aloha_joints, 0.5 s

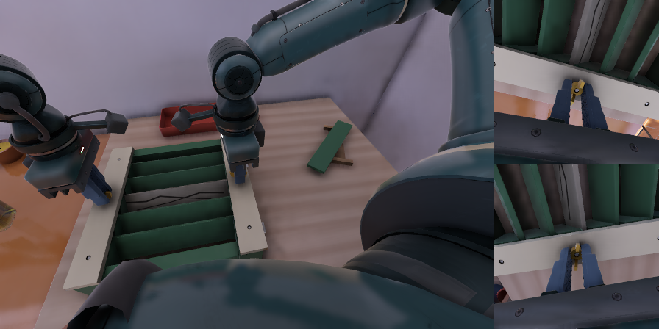R joints -53 140 58 127 109 -69 -1, 344 -144 78, 0 0 -100, 97 -22 0, 15. L joints 105 34 -100 108 -79 84 -30, 417 105 79, 0 0 -100, -97 22 0, 15. Torso joints 321. Base. Head -28 48. Camera 100 -36 397, 60 -31 -74, -46 -89 0
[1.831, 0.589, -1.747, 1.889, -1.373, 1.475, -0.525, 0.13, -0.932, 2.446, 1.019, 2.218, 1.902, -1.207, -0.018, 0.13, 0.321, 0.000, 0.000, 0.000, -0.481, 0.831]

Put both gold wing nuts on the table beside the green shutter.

[1.869, 0.584, -1.777, 1.883, -1.343, 1.458, 0.330, 0.00, -0.987, 2.412, 1.101, 2.213, 1.882, -1.274, -0.872, 0.00, 0.321, 0.000, 0.000, 0.000, -0.479, 0.829]
